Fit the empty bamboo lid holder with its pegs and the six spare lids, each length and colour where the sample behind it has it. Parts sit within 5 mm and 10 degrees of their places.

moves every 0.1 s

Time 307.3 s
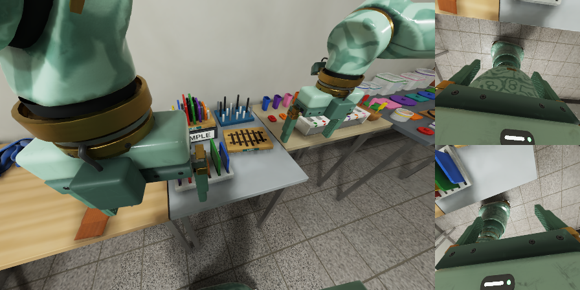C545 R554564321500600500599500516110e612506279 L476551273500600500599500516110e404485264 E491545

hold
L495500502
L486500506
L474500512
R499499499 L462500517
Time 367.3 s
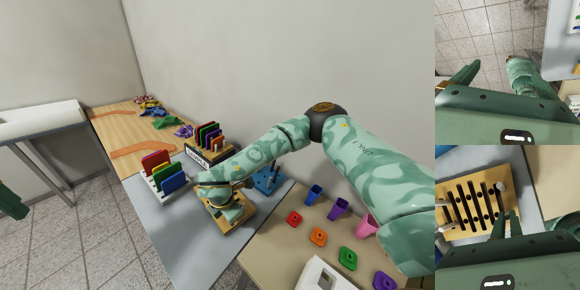C535 R508619316525595518556501417011e558538327 L394564282500600500592500538110e367520215 E478535

hold
hold
hold
R501503500
R501499500499500500510
R501498500499500500507
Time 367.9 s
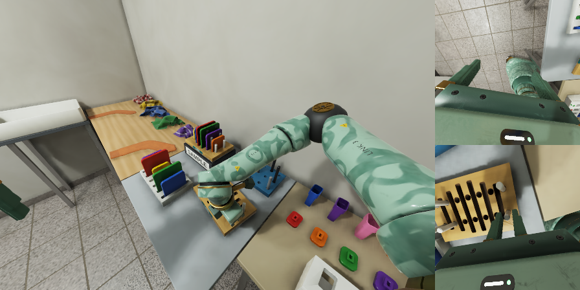C536 R508619316525595517556500417021e558538326 L394564282500600500592500538110e367519214 E478535

hold
hold
hold
hold
R500492500
R500482500
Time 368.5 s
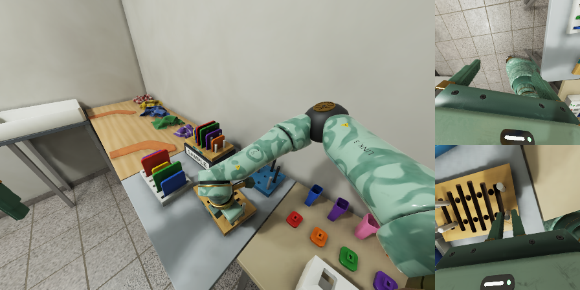C536 R508617316525595517557500418018e558537326 L394564282500600500592500538110e367519214 E478535

R501474501500499500500
R503470505500498500500
R507467518500497500500
R511467532500496500500
R516477543500496500500
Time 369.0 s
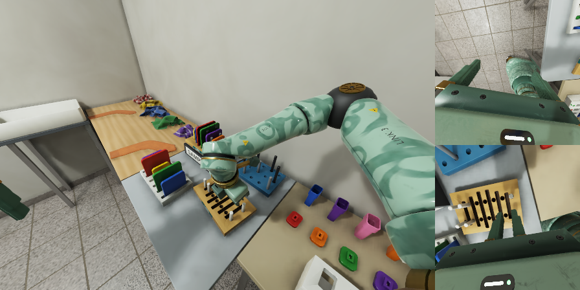C535 R511602324524595518560500420018e565527324 L394564282500600500592500538110e367519214 E478535

R518488549500497500506
R519496552500497499500
R520498553500497499500
R520500553501497500500
R519500553501497500500
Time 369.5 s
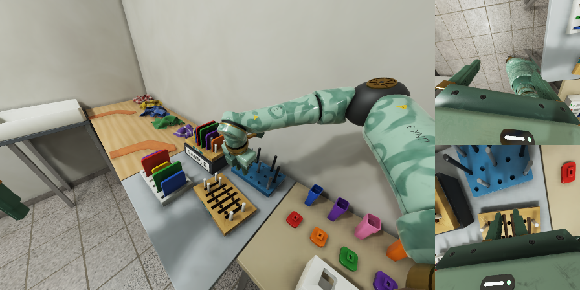C535 R520598350522596519564500424024e575525321 L394564282500600500592500538110e367519214 E478535

R519501551501497500500
R517500546501497500500
R513500535501497500500
R509500524
R504500512
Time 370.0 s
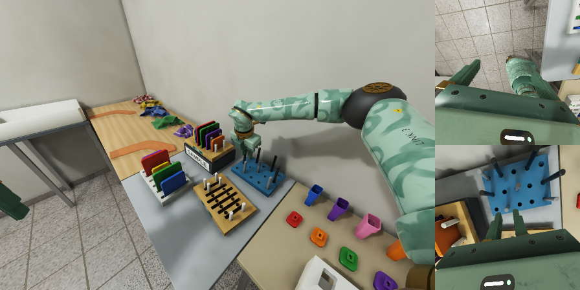C536 R528598370521596520568500427024e575527322 L394564282500600500592500538110e367519214 E478535

hold
hold
hold
hold
hold
R500501499
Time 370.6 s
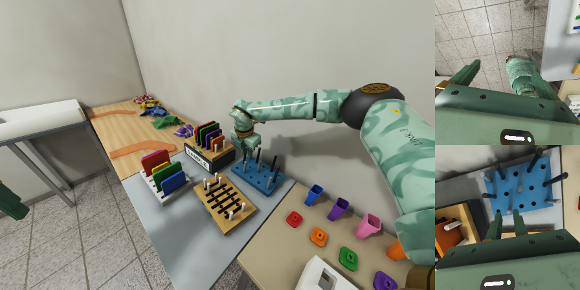C535 R528598372521596520568500427024e574527322 L394564282500600500592500538110e367519214 E478535

hold
hold
hold
R500508500
R500517500
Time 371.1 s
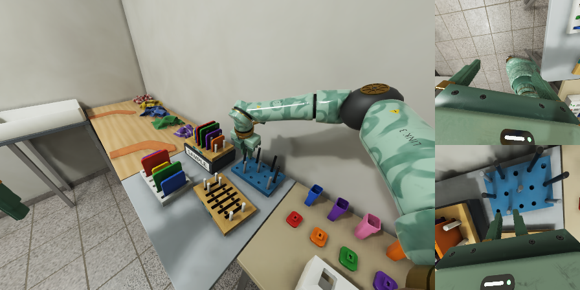C535 R528600372521596520568500427024e574528322 L394564282500600500592500538110e367519214 E478535

R500523500
R500524500
R500522499
R500517499
R500509499
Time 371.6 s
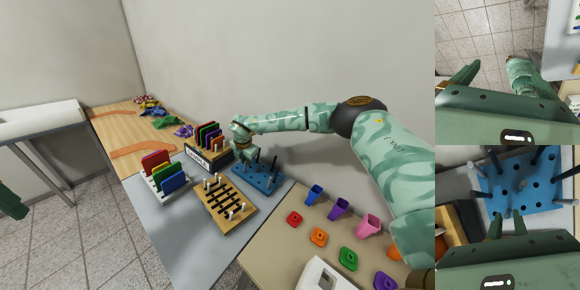C535 R528612372522596520568500427024e573534324 L394564282500600500592500538110e367519214 E478535

hold
hold
R500500500500500500476
hold
hold
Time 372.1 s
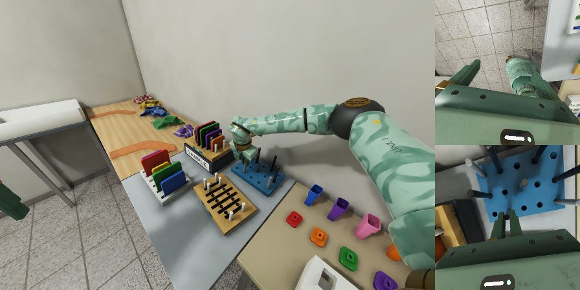C535 R528613373521596520568500427011e572535324 L394564282500600500592500538110e367519214 E478535

R501499499
hold
hold
hold
R500491500
R499482499
